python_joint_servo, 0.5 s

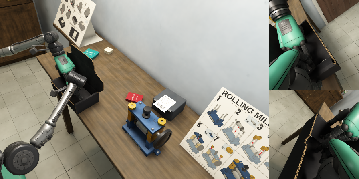R joints 67 16 -38 72 67 -81 -58, 628 -39 836, 20 -1 -98, 5 100 0, 51, tips 12 3 124, 13 93 126, 6 44 73, -10 41 65, -21 39 59. L joints 78 17 -45 63 73 -91 -51, 616 71 864, -1 14 -99, -9 99 14, 18, tips 15 -23 124, 14 -70 125, 7 -43 74, -10 -40 66, -22 -39 59. Torso joints 170. Base. Camera 377 -727 1559, 49 53 -69, 78 -62 7
right.servo_j([1.176, 0.279, -0.656, 1.259, 1.166, -1.410, -1.012])
right.gripper.move(0.051)
right.move_thumb(0.012, 0.003, 0.124)
right.move_index(0.013, 0.093, 0.126)
right.move_middle(0.006, 0.044, 0.073)
right.move_ring(-0.010, 0.041, 0.065)
right.move_little(-0.021, 0.039, 0.059)
left.servo_j([1.368, 0.294, -0.780, 1.104, 1.283, -1.596, -0.881])
left.gripper.move(0.018)
left.move_thumb(0.015, -0.023, 0.124)
left.move_index(0.014, -0.070, 0.125)
left.move_middle(0.007, -0.043, 0.074)
left.move_ring(-0.010, -0.040, 0.066)
left.move_little(-0.022, -0.039, 0.059)
torso.move(0.170)
base.move(0.000, 0.000, 0.000)

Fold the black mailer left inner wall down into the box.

right.servo_j([1.167, 0.273, -0.663, 1.219, 1.165, -1.399, -1.038])
right.gripper.move(0.054)
right.move_thumb(0.015, 0.000, 0.125)
right.move_index(0.015, 0.094, 0.126)
right.move_ring(-0.010, 0.041, 0.064)
right.move_little(-0.021, 0.039, 0.058)
left.servo_j([1.358, 0.305, -0.763, 1.102, 1.298, -1.590, -0.900])
left.gripper.move(0.015)
left.move_thumb(0.015, -0.027, 0.124)
left.move_index(0.015, -0.071, 0.125)
left.move_middle(0.006, -0.043, 0.074)
left.move_little(-0.021, -0.039, 0.059)
torso.move(0.169)
